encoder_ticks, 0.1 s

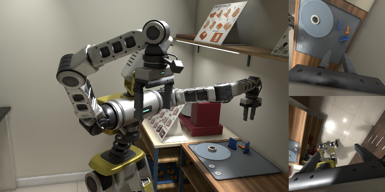R joints -22 147 46 70 -42 112 -156, 402 -280 517, 0 0 -100, 0 -100 0, 110. L joints 104 17 90 68 76 91 67, 362 615 239, 0 0 -100, 46 89 0, 36. Torso joints 417. Base. Camera 833 -807 749, -64 72 -27, 74 67 2
1802,3717,2574,2842,1571,3323,273,110,3230,2246,3070,2821,2916,3089,2812,36,417,0,0,2048

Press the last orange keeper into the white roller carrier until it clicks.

1801,3717,2574,2841,1571,3323,273,110,3230,2246,3070,2821,2916,3089,2812,36,417,0,0,2048
